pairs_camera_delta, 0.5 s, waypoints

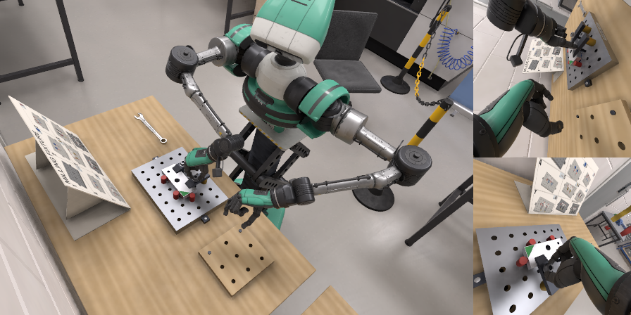R -144 66 1089, -13 62 77, -97 -24 3, 7, tips 13 30 125, 16 60 126, 7 44 63, -10 42 56, -21 41 51. L -3 182 937, -53 78 32, 82 57 -4, 32, tips 15 -14 124, 15 -79 125, 6 -44 74, -10 -40 66, -21 -39 60. Base. Camera 970, 14 -65 -75

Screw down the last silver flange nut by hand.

R: position x=+0 y=+2 z=-1 rotation rx=+6.8 ry=-33.6 rz=-41.5 grip=+9 thumb thumb_x=+1 thumb_y=-5 thumb_z=+0 index index_x=+0 index_y=+8 index_z=+0 middle middle_x=+0 middle_y=+0 middle_z=+3 ring ring_x=+0 ring_y=-1 ring_z=+6 little little_x=+0 little_y=-2 little_z=+5 | L: position x=+0 y=+0 z=+0 rotation rx=-0.1 ry=+0.1 rz=+0.0 grip=-1 thumb thumb_x=+0 thumb_y=-1 thumb_z=+0 index index_x=+0 index_y=+0 index_z=+0 middle middle_x=+0 middle_y=+0 middle_z=+0 ring ring_x=+0 ring_y=+0 ring_z=+0 little little_x=+0 little_y=+0 little_z=+0 | base forward=+0 left=+0 turn_left=+0.0
